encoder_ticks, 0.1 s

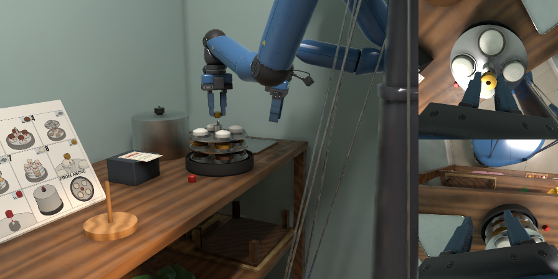R joints 0 -40 143 0 -94 0, 232 -215 163, 17 0 -99, 0 100 0, 57. L joints -49 25 84 0 -110 164, 412 -159 185, 0 0 -100, -91 -42 0, 27. Torso joints 786. Base. Camera 55 1144 398, 28 -94 -22, -96 -28 -4
2048,1597,3673,2049,984,2048,57,1496,2336,3005,2046,802,3909,27,786,0,0,2048

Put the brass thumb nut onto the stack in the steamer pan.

2047,1597,3673,2049,984,2049,57,1496,2330,3003,2046,811,3908,0,786,0,0,2048
